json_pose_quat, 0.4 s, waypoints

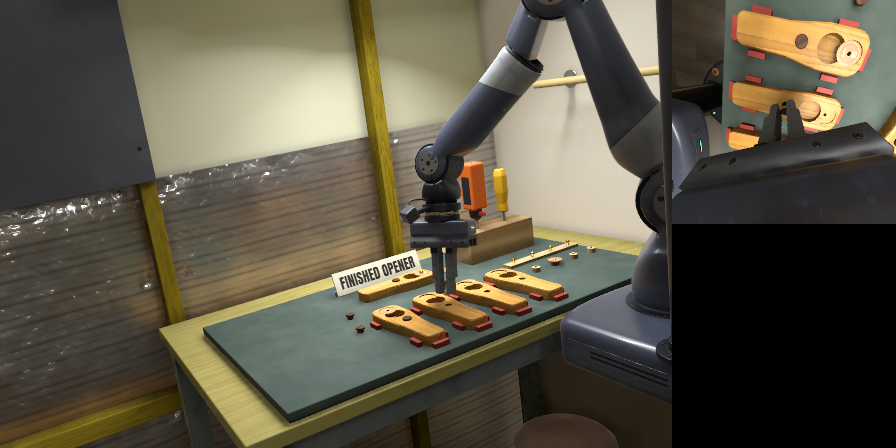R 344 247 73, -10 16 -98, 86 51 -1, 11. Base. Camera -534 847 437, 89 -41 -20, -44 -88 -15
{"arm": {"position": [0.344, 0.247, 0.073], "rotation": [0.085, -0.496, -0.863, -0.043], "gripper": 0.011}, "base": [0.000, 0.000, 0.000]}

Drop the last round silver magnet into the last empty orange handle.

{"arm": {"position": [0.344, 0.247, 0.054], "rotation": [0.084, -0.493, -0.865, -0.045], "gripper": 0.008}}
